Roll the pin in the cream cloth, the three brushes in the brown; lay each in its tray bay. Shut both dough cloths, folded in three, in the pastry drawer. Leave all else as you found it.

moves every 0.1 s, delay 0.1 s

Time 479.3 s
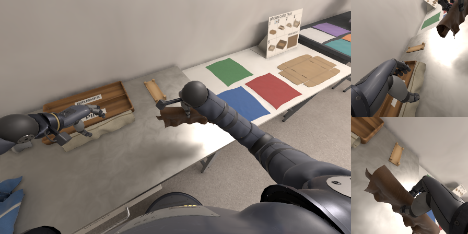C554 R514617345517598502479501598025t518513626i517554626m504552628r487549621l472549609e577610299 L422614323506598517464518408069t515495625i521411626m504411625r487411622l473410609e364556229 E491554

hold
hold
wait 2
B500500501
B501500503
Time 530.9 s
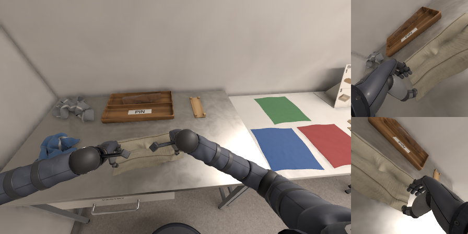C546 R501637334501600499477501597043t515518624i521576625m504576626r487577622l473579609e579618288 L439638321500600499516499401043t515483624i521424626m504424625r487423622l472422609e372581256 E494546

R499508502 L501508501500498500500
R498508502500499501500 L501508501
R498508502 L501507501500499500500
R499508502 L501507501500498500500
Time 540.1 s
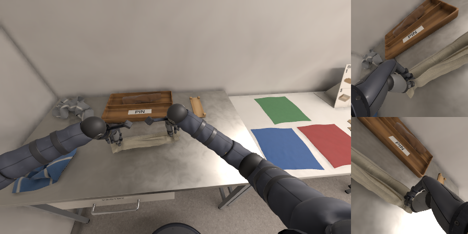C546 R495636355503599487477513597000t514536624i521548625m506548626r487547622l472549609e566610300 L436636341503599487523487404000t515460625i523448626m506449626r487453622l472451609e379583269 E494546

R497499512496500499500 L497499512497500499500
R497499512497500499500 L497500512496500499500
R497500511497500500500 L498501511496500499500
R498501512496500499500 L498501511497500500500
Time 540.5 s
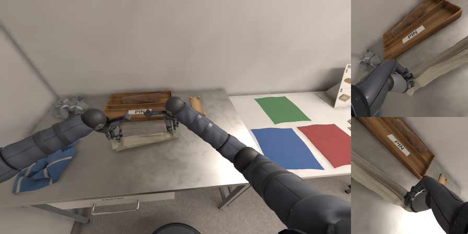C546 R494635360505598482478519596000t514536624i521548625m506548626r487547622l472549609e562607303 L434635346505598482523481404000t515460625i523448626m506449626r487453622l472451609e381581273 E494546

R498502512496500499500 L497501512497500500500
R497502511497500499500 L498502512496500499500
R497503511497501499500 L497503511496500499500
R497503512496500499500 L498503511496500499500
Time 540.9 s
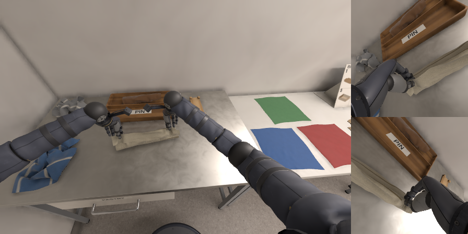C546 R493636365506597476478525594000t514536624i521548625m506548626r487547622l472549609e558603306 L433636351506597476523475406000t515460625i523448626m506449626r487453622l472451609e384581277 E494546

R498504511496500499500 L497503512496500499500
R498504511496500499500 L497504512496500499500
R498505511496500500500 L497505511496500499500
R497505511496500500500 L498506510496500499500
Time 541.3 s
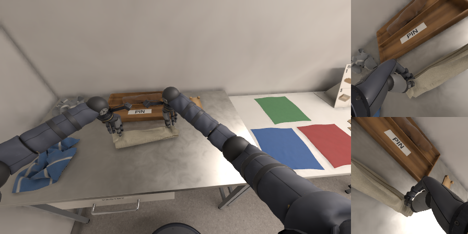C546 R492638370508595470479531593000t514536624i521548625m506548626r487547622l472549609e553599309 L432637356508595470522469408000t515460625i523448626m506449626r487453622l472451609e388581281 E494546

R498506509496500499500 L498506509496500499500
R498505507497500499500 L498505508
R499504505 L499503506498500500500
L500501502
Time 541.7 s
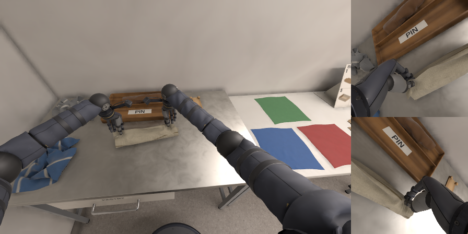C546 R491640374508593464479537590000t514536624i521548625m506548626r487547622l472549609e547595311 L431640360509593465521464409000t515460625i523448626m506449626r487453622l472451609e391582284 E494546

R500500501500500500500 L500500500
R500500500 Li496520491
hold
hold
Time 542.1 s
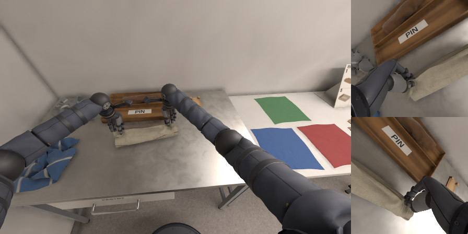C546 R491640375508593463479538590000t514536624i521548625m506548626r487547622l472549609e546594312 L431640361509593463521462410000t515460625i523448626m506449626r487453622l472451609e392582286 E494546

hold
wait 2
L500500500
R500501501t504527488i498487493m498493495r500502500l500502500 L500502502t503472487i497516493m499507496r500498500l500498500
R500503503t502513495i500501500m498503498r499510501l499506500 L500503503t502488494i498504497m499498498r500493500l500494500
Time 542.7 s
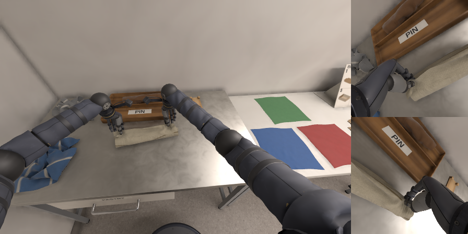C546 R491640375508593463479538590000t514536624i521548625m506548626r487547622l472549609e546594312 L431640361509593464521462410000t515460625i523448626m506449626r487453622l472451609e392582286 E494546

R499503504t501498499i500512500m499508498r500514501l499516501 L499503504t500506499i498491500m498490500r500486500l499485501
R500503504t501491501i498515501m500514501r500514500l500513500 L499503504t500512500i499488500m499490499r500485500l499486500
R500502504t501487502i498514500m500514500r501509499e500494503 L500503504t501515501i498488499m499489500l501489500
R499502504t500492502i499508500m500509501r500505499l501505499e499492504 L499503504t500509501i499493499m500494500
